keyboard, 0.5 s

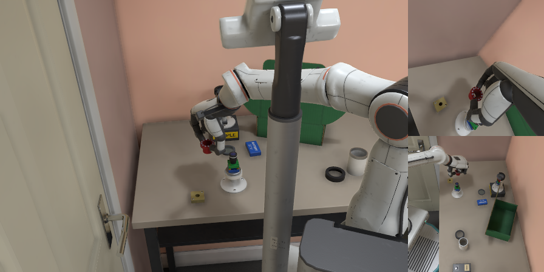R -23 711 997, 0 100 1, -54 -1 84, 21, tips 24 37 154, 24 95 156, 9 64 89, -14 61 79, -31 60 72. Base. Camera 854, -3 56 83, 100 5 0

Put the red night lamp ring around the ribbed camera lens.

> d66 s6 q4 x15
